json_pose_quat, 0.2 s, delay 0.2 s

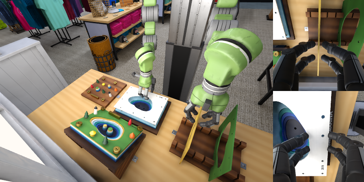R 440 -34 74, 1 0 -100, -100 -6 -1, 40, tips 18 -28 146, 18 28 146, -18 28 146, -18 -29 146. L 575 261 224, 0 0 -100, -1 100 0, 13, tips 18 15 146, 18 -15 147, -18 -15 146, -18 14 146. Base. Camera 873 235 622, -55 -44 -71, -54 83 -10
{"right": {"position": [0.440, -0.034, 0.074], "rotation": [0.002, -0.729, 0.684, -0.003], "gripper": 0.040, "thumb": [0.018, -0.028, 0.146], "index": [0.018, 0.028, 0.146], "middle": [-0.018, 0.028, 0.146], "ring": [-0.018, -0.029, 0.146]}, "left": {"position": [0.575, 0.261, 0.224], "rotation": [0.001, 0.003, -1.000, -0.002], "gripper": 0.013, "thumb": [0.018, 0.015, 0.146], "index": [0.018, -0.015, 0.147], "middle": [-0.018, -0.015, 0.146], "ring": [-0.018, 0.014, 0.146]}, "base": [0.000, 0.000, 0.000]}

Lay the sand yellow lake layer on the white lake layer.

{"right": {"position": [0.440, -0.034, 0.070], "rotation": [0.003, -0.729, 0.684, -0.003], "gripper": 0.025, "thumb": [0.018, -0.008, 0.139], "index": [0.016, -0.002, 0.134], "middle": [-0.020, -0.002, 0.135], "ring": [-0.020, 0.002, 0.134]}, "left": {"position": [0.574, 0.262, 0.199], "ring": [-0.018, 0.015, 0.147]}}
